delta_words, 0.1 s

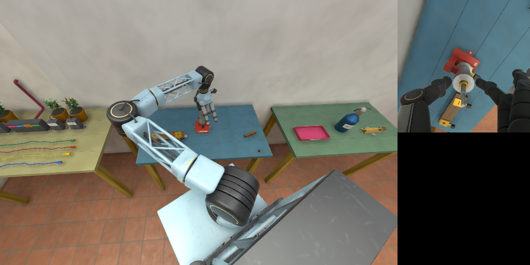R 29 758 752, 0 100 0, 51 0 -86, 53, tips 0 -39 175, 30 111 168, 0 37 178, -30 111 168. Camera 927, 0 80 60, 100 0 0

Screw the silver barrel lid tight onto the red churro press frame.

R left 1 away 1 ccw 22 open 1t500499500i500513490m500501500r500512490
